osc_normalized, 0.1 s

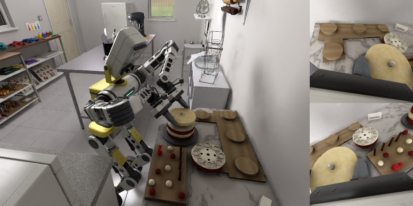R 417 -81 139, 77 -11 -63, -14 -99 1, 0. L 439 83 139, 77 -9 -63, -12 -99 -1, 0. Base. Camera 602 -732 676, -35 77 -53, 91 41 0

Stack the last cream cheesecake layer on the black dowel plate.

[-0.002, 0.000, -0.038, 0.000, 0.000, 0.000, 1.00, -0.001, 0.000, -0.036, 0.000, 0.000, 0.000, 0.98, 0.000, 0.000, 0.000]
